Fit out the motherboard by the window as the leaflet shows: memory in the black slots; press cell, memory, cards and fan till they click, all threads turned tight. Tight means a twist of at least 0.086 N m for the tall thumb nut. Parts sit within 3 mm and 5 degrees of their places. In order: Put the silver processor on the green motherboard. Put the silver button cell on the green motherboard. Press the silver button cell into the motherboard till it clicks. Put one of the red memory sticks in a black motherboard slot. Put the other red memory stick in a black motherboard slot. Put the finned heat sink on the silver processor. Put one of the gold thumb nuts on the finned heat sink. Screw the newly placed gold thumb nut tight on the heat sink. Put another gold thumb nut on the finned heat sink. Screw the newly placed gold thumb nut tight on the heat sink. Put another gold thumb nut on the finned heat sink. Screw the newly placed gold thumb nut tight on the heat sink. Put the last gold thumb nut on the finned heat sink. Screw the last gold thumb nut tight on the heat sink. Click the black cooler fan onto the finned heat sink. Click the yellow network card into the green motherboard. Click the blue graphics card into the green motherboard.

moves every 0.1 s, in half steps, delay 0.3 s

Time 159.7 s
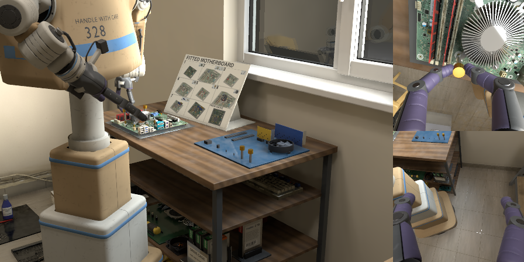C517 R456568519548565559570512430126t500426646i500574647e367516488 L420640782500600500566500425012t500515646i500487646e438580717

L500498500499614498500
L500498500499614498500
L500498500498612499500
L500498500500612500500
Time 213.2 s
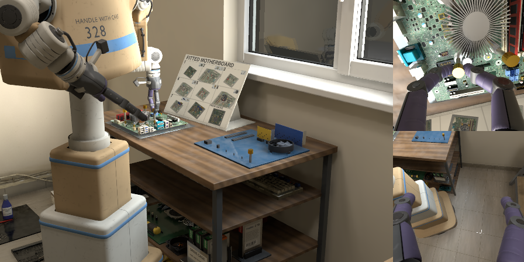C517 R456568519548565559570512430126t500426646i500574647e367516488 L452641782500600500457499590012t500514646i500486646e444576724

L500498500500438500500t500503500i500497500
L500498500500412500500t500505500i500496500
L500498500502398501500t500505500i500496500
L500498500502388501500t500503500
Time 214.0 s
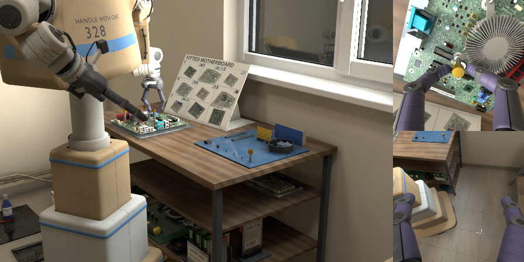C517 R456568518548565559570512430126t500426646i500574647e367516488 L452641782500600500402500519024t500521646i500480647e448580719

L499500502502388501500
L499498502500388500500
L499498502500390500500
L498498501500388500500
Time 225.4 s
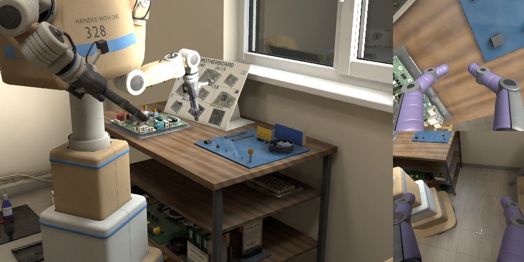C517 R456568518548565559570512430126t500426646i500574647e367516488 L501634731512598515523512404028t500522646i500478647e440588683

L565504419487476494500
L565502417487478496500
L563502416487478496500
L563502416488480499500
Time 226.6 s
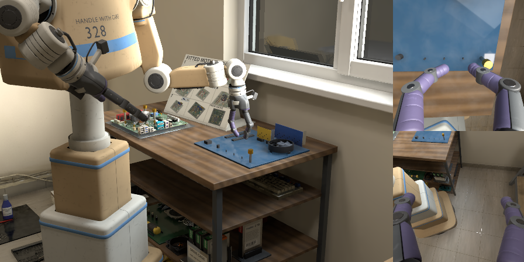C517 R456568518548565559570512430126t500426646i500574647e367515488 L540637675507600501564496423028t500522646i500478647e472584683

L500510492
hold
L499500504
hold
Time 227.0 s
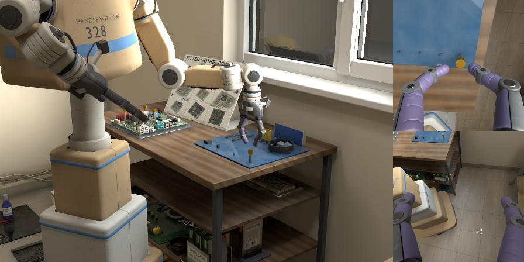C517 R456568518548565559570512430126t500426646i500574647e366515488 L545640667500600500566501425028t500522646i500478647e479581679

hold
L498508501
L498518501
L498522501
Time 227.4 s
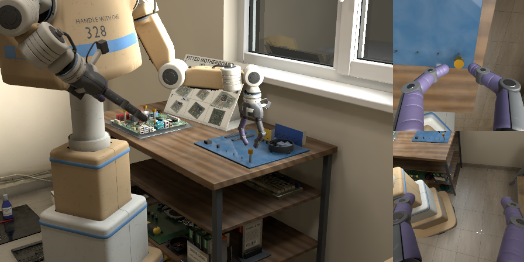C517 R456568518548565559570512430126t500426646i500574647e367515488 L545640667500600500566500425028t500522646i500478647e479581679

L499520502
L499518502
L499514504
L499508502
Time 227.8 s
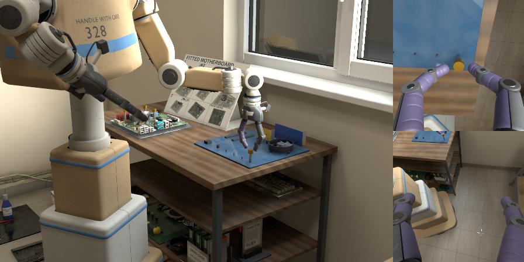C517 R456568518548565559570512430126t500426646i500574647e367515488 L545644667500600500566500425028t500522646i500478647e478581678

L498502501500502500500
hold
hold
Lt500496500i500506500
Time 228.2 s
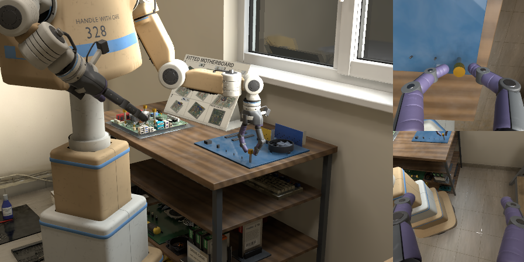C517 R456568518548565559570512430126t500426646i500574647e367515488 L545647667500600500566500425028t500522646i500478647e479581678

hold
Lt500496500i500506499
Lt500496500i500506499
Lt500496500i500505500
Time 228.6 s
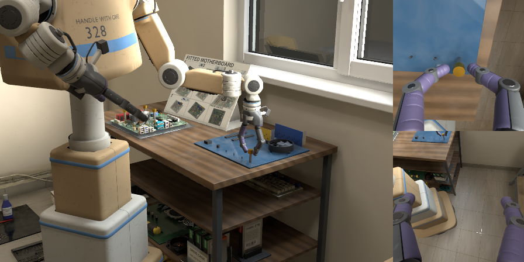C517 R456568518548565559570512430126t500426646i500574647e367515488 L545647667500600500566500425021t500519646i500482647e478581678

Lt500498500i500501500
Lt500495498i500507497
Lt500490496i500516493
Lt500486493i500522489
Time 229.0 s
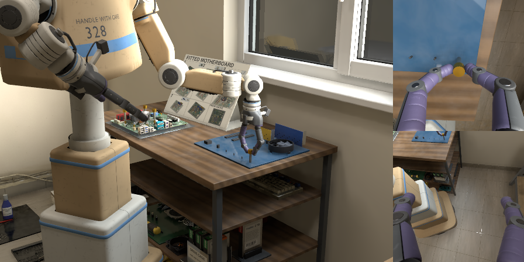C517 R456568518548565559570512430126t500426646i500574647e367515488 L545647667500600500566500425015t500517646i500485647e478581678

Lt500486494i500521490
L499496502t500486494i500521490
L499490502
L499484502
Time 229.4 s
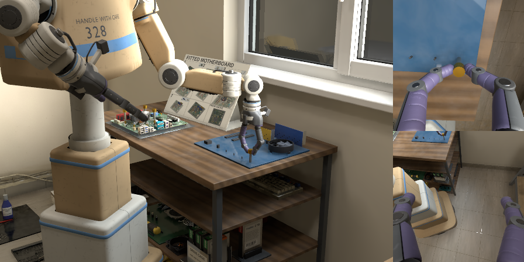C517 R456568518548565559570512430126t500426646i500574647e367515488 L545647667500600500566500425012t500515645i500487646e478581678

L499480504
L499476504
L499470502
L499466502
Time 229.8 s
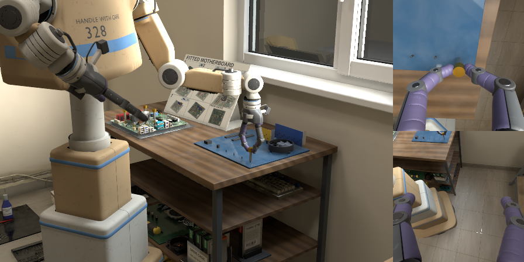C517 R456568518548565559570512430126t500426646i500574647e367515488 L545645667500600500566500424012t500515645i500487646e478581678

L499478504
L497490503
hold
L499498502
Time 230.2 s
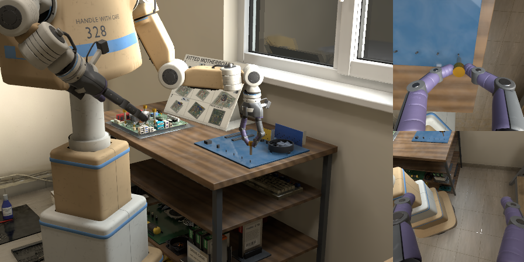C517 R456568518548565559570512430126t500426646i500574647e367515488 L545639667500600500566500425012t500515645i500487646e478581679

L499498504500498500500
L498498508499494498500
L494496515497490495500
L489494524498484493500
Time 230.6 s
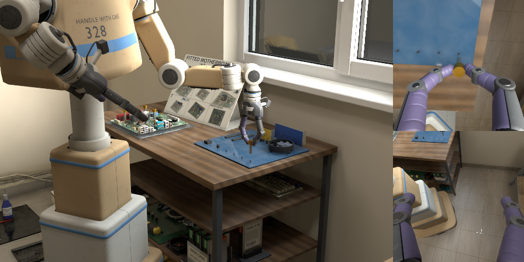C517 R456568518548565559570512430126t500426646i500574647e367515488 L545639667500600500566500425012t500515645i500487646e479581679

L484492533497478489500
L480492542496472486500
L474492549496468486500
L470492556495466488500
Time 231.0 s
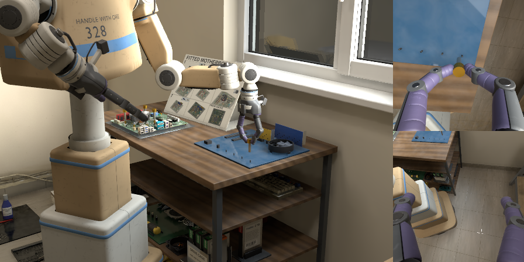C517 R456568518548565559570512430126t500426646i500574647e367515488 L543638671505600499574495433012t500515645i500487646e474584682

L465494559493464488500
L460494559495464488500
L457494563496464491500
L455494564496464493500e447506495
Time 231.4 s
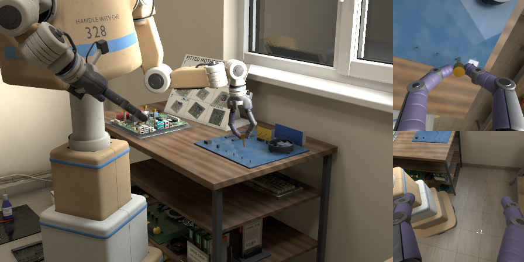C517 R456568518548565559570512430126t500426646i500574647e367515488 L537637682516599497587485453012t500515645i500487646e462587684

L450494567495462495500
L446494566497462497500
L446494566499464498500
L441496569501462498500
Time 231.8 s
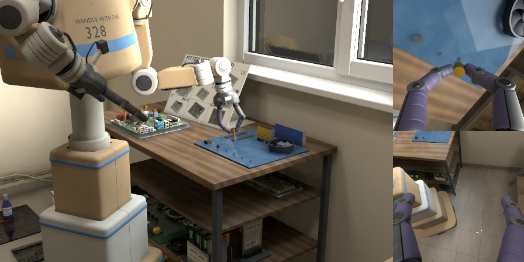C517 R456568518548565559570512430126t500426646i500574647e367515488 L528636695522597498595478479012t500515645i500487646e450588683

L439496568500462500500
L437496567502462501500
L438496564501464502500
L436496565503462503500
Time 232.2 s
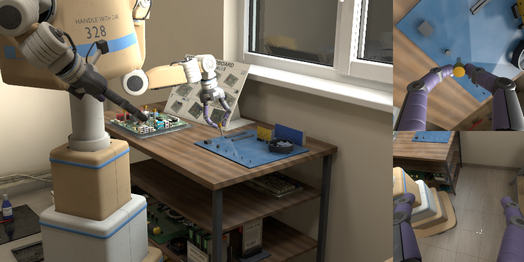C517 R456568518548565559570512430126t500426646i500574647e367515488 L516635709524597504597476506012t500515645i500487646e442588682

L436496563503462503500
L432496564503462503500
L428496563501462504500
L429496561501462504500
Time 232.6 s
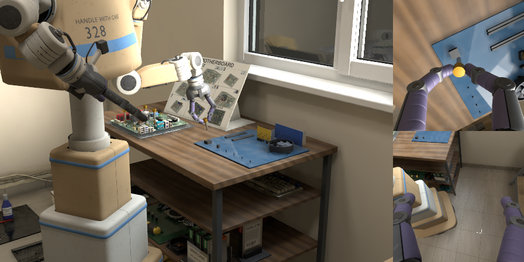C517 R456568518548565559570512430126t500426646i500574647e367516488 L503634722521597511592477532012t500515645i500487646e435587684

L427496560503462505500
L425496560503462505500
L423496559501462504500e494498498
L424498557499464502500e503500497
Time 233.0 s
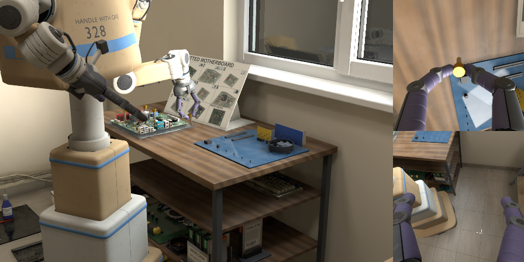C517 R456568518548565559570512430126t500426646i500574647e367516488 L487633735514597517580478556012t500515645i500487646e431586685

L422498555499464502500e505500505
L418498556498462501500
L418498554495462503500
L419500552493462502500
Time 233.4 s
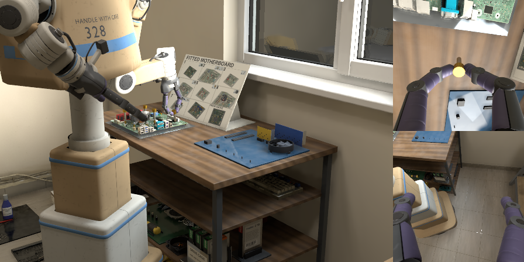C517 R456568518548565559570512430126t500426646i500574647e367516488 L473633746509598520565479573012t500515645i500487646e431586684

L417498549491462502500
L422500542490464499500
L423500538487464501500
L428502534485466500500
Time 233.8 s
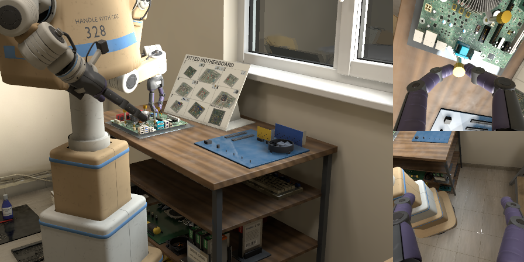C517 R456568518548565559570512430126t500426646i500574647e367516488 L454632757502599516539484590012t500515645i500487646e433586690

L433502531484466499500
L443502525485470500500
L455504519487474501500
L470514510491484502500
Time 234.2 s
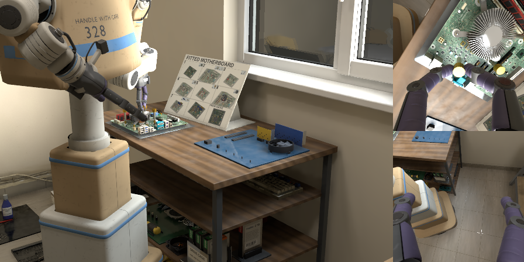C517 R456568518548565559570512430126t500426646i500574647e367516488 L438633764501600507515493599012t500515645i500487646e433585700

L486522504496492501500
L498518501
hold
hold
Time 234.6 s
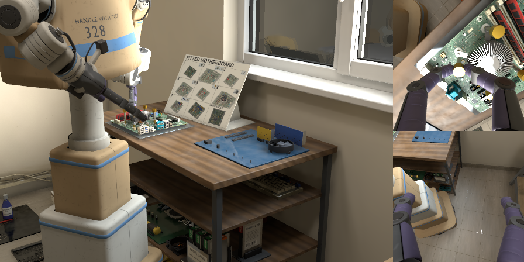C517 R456568518548565559570512430126t500426646i500574647e367516488 L432636766500600500502500600012t500515645i500487646e434583706

hold
hold
hold
hold
L498504499
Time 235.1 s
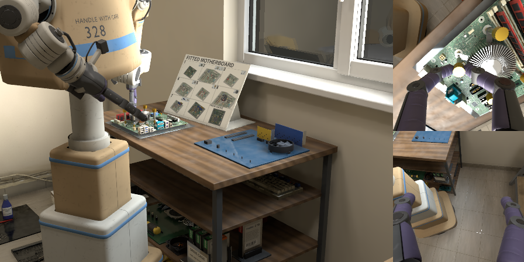C517 R456568518548565559570512430126t500426646i500574647e367516488 L432637766500600500502500600012t500515645i500487646e435584706

L498510499
L499512502
L499510502
L499508502
L500506500
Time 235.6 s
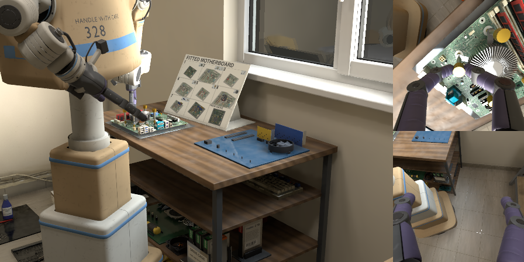C517 R456568518548565559570512430126t500426646i500574647e367516488 L432638766500600500502500600012t500515645i500487646e437584706

hold
hold
L499500502500530500500
L499500502500562500500
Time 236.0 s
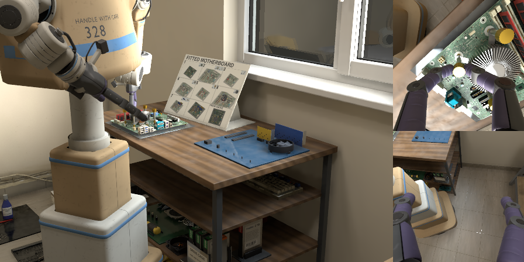C517 R456568518548565559570512430126t500426646i500574647e367516488 L432640766500600500502500600012t500515645i500487646e438584706

L499500502500590500500
L499500502500606500500
L500500500500610500500
L498500499500612500500
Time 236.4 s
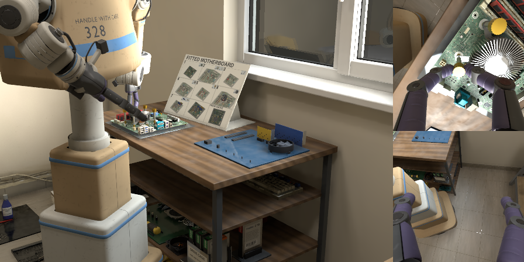C517 R456568518548565559570512430126t500426646i500574647e367516488 L432640766500600500540500591012t500515645i500487646e439585704

L500500500500612500500
L500500500500612500500
L500500500501612498500
L500500500501614498500
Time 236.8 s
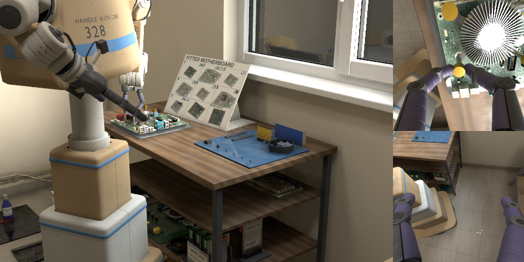C517 R456568518548565559570512430126t500426646i500574647e367516488 L432640767499600500594501533012t500515645i500487646e441586702

L500500500500612500500
L500500500500614500500
L498500499500614500500
L498500499500612500500
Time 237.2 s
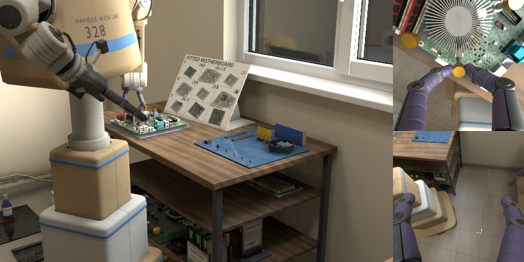C517 R456568518548565559570512430126t500426646i500574647e367516488 L432640767500600500589500454012t500515645i500487646e444586701

L498500499498614499500
L498500499498614499500
L498500499500612500500
L498500499500612500500
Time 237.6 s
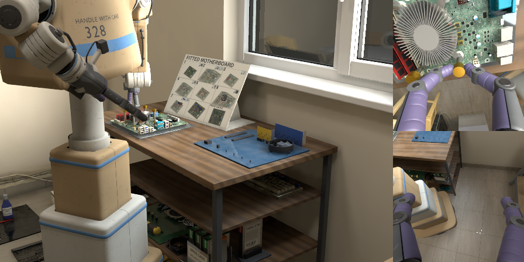C517 R456568518548565559570512430126t500426646i500574647e367516488 L432640767500600500525500403012t500515645i500487646e446586701

L498500499500612500500
L498500499498614499500
L498500499498614501500
L498500499499612502500e499500502
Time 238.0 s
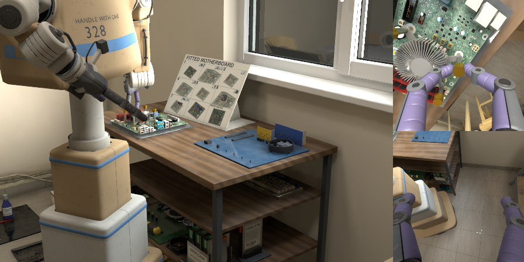C517 R456568518548565559570512430126t500426646i500574647e367516488 L432640767500600501446501416012t500515645i500487646e448586702

L498500499500614500500e499502498
L498500499498610499500e499502498
L498500499498614499500
L498500501500612500500e498500499
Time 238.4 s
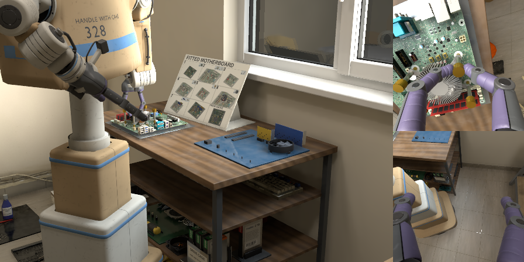C517 R456568518548565559570512430126t500426646i500574647e367516488 L432640767500600501402500482012t500515645i500487646e448586703

L498500501500602500500
L498500499499588502500e497500497
L498500499499554502500
L498500501500520500500
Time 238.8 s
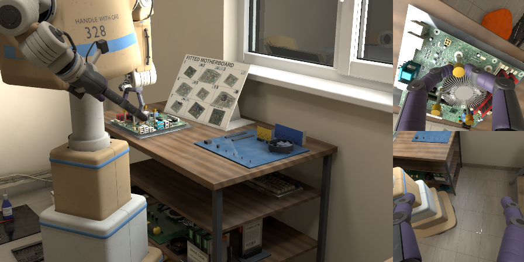C517 R456568518548565559570512430126t500426646i500574647e367516488 L432640766500600500418500558012t500515645i500487646e449586704

hold
hold
L498500501500494500500t500490496i500516493
L498500501500488500500t500496499i500506498
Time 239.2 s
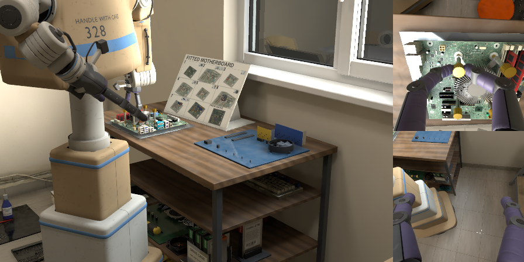C517 R456568518548565559570512430126t500426646i500574647e367516488 L432640766500600500435500576012t500515645i500487646e448586704

L499500502500464500500t500501500i500499500
L499500502500438500500t500503500i500497500
L498500501500412500500t500503500i500497500
L499498502500394500500
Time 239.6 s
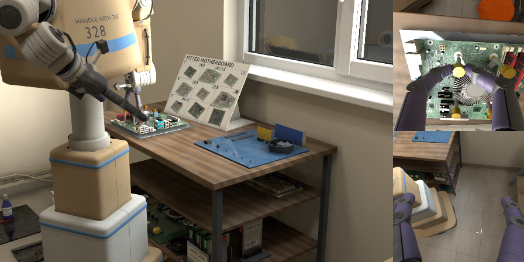C517 R456568518548565559570512430126t500426646i500574647e367516488 L432640767500600500427500569014t500516646i500485646e448586703

L499498502500388500500
L499498502500386500500i500499500
L499500502500388500500t500501500i500498500
L499500502500386500500
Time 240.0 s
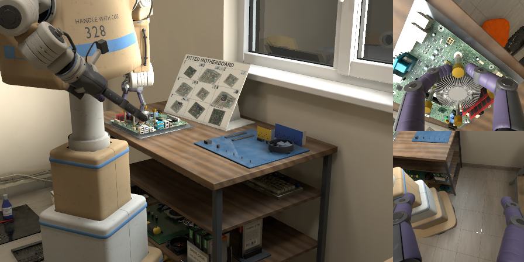C517 R456568518548565559570512430126t500426646i500574647e367516488 L432640767500600500400500504019t500519646i500483646e447586701

L500500500500386500500t500501500
L500498500500388500500
L499498502500386500500
L499500502500388500500
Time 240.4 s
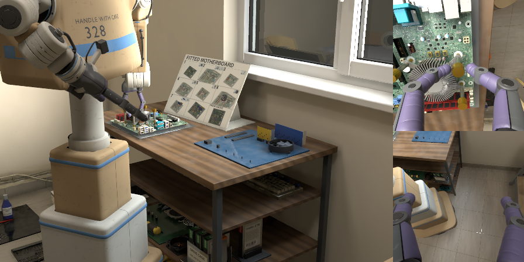C517 R456568518548565559570512430126t500426646i500574647e367516488 L432640767500600500422500437022t500520646i500481646e445586701

L499500502500390500500
L498498501500388500500
L498498501500390500500
L500500500500388500500
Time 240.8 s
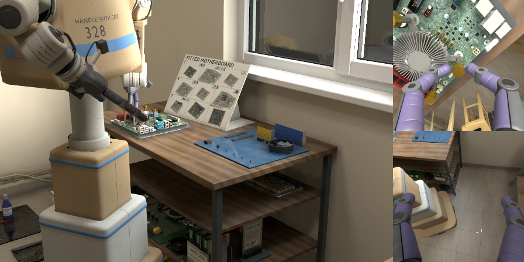C517 R456568518548565559570512430126t500426646i500574647e367516488 L432640767500600500494500400023t500520646i500481646e443586701

L499498502500388500500
L499498502500388500500
L499498502500386500500
L500500500500390500500
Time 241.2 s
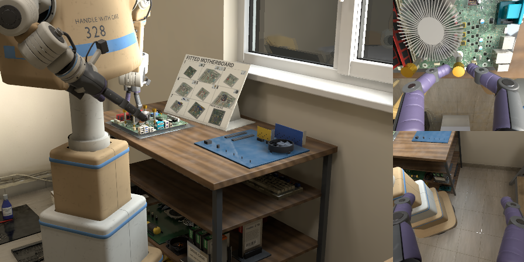C517 R456568518548565559570512430126t500426646i500574647e367516488 L432640767500600500575500434023t500520646i500481646e440585703

L500500500500390500500
L500500500500388500500
L499498502498386499500e495496511
L499498502499388498500
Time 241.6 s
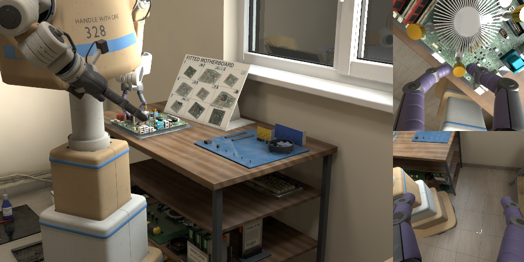C517 R456568518548565559570512430126t500426646i500574647e367516488 L432640766500600500599500510023t500520646i500481646e437584706

L500498500500386500500e500500500
L500498500500390500500e501502496
L500500500500400500500e501502498
L500500500500414500500
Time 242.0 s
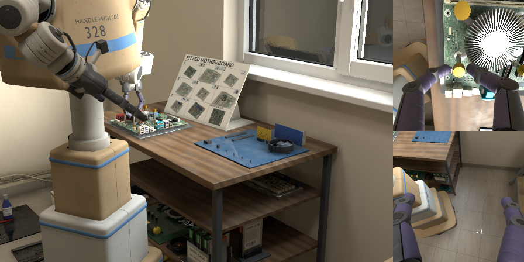C517 R456568518548565559570512430126t500426646i500574647e367516488 L432640766500600500559500581023t500520646i500481646e437583708

L499498502500446500500e499500502
L499498502500478500500
hold
hold
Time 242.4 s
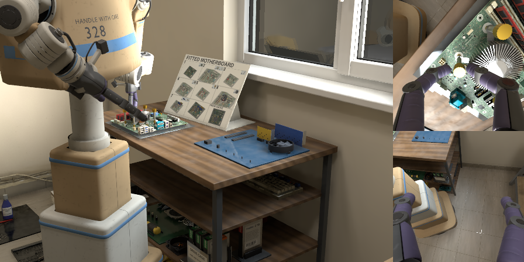C517 R456568518548565559570512430126t500426646i500574647e367516488 L432640766500600501504499600023t500520646i500481646e436583708

hold
hold
hold
L500500500
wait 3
Lt500496500i500504500
hold
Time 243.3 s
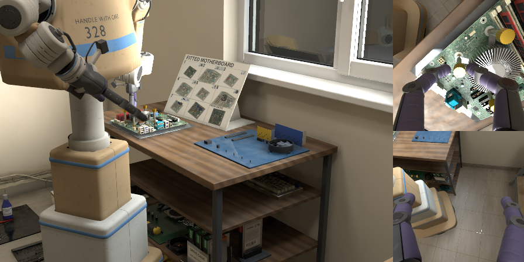C517 R456568518548565559570512430126t500426646i500574647e367516488 L432640766500600500502500600022t500520646i500481646e437583708

Lt500496500
Lt500501500i500504500
Li500504500
hold
Lt500494498i500506497
Lt500488496i500514494
Lt500484494i500520490
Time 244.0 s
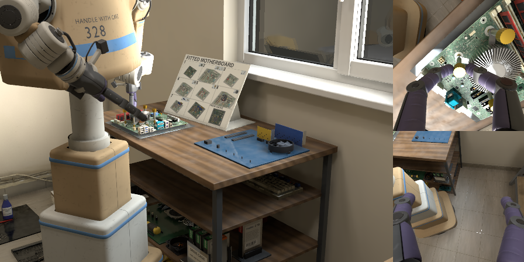C517 R456568518548565559570512430126t500426646i500574647e367516488 L432640766500600500502500600015t500518646i500486646e437583708

hold
L499498502498516499500i500520490
L499498502500544500500
L500498500500574500500
L500498500500596500500
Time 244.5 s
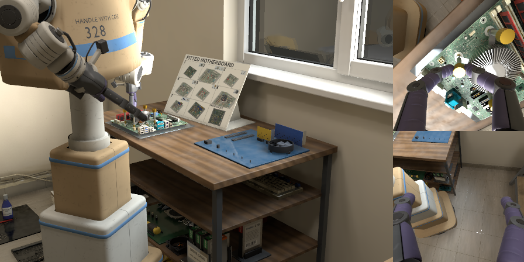C517 R456568518548565559570512430126t500426646i500574647e367516488 L432640766500600500506500600012t500516645i500487646e437583708

L499498502500608500500
L500498500500614500500
L500498500500616500500
L502498501500614500500
